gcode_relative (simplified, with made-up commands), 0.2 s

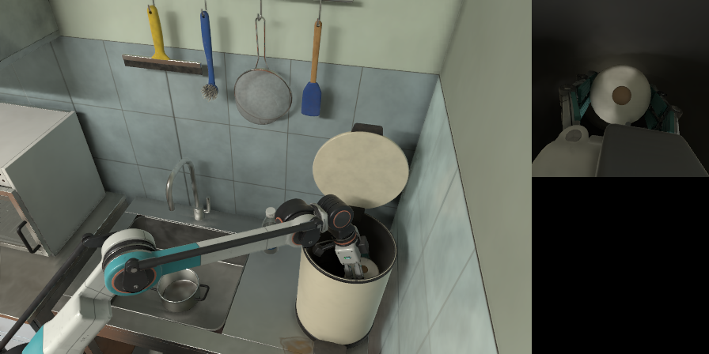R 805 -396 217, 22 -35 -91, -86 -52 -1, 89. Camera 153 -650 1130, 55 53 -65, 70 -72 0

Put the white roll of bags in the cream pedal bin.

G91 G1 X0.1 Y1.1 Z-17.2 A0.0 B0.0 C0.0 S82.9
